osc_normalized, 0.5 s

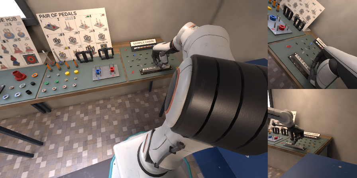R 496 -238 32, 4 -4 -100, 99 11 4, 0, tips 25 56 153, 27 75 156, 9 60 100, -14 57 89, -31 54 79. Base. Camera 11 110 510, 59 -21 -78, -36 -93 -1

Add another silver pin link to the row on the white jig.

[0.003, 0.005, -0.030, 0.000, 0.000, 0.000, 1.00, 0.000, 0.000, 0.000, 0.000, 0.000, 0.000, 0.000, 0.000, 0.000, 0.000, 0.000, 0.000, 0.000, 0.000, 0.000, 0.000, 0.000, 0.000]
